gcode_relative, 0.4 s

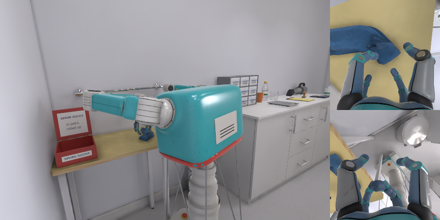R 432 -194 97, 0 0 -100, -100 -7 0, 22, tips 0 -53 124, 41 0 123, 0 -17 79, -41 0 123. L 411 70 56, 2 -6 -100, -96 -26 -1, 102, tips 0 58 123, 28 0 123, 0 -58 123, -28 0 123. Base. Camera -426 644 418, 72 -66 -22, -69 -73 -4

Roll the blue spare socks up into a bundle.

T2 G91 G1 X-2.0 Y6.9 Z1.3 A-1.0 B-0.5 C0.0 S102.6
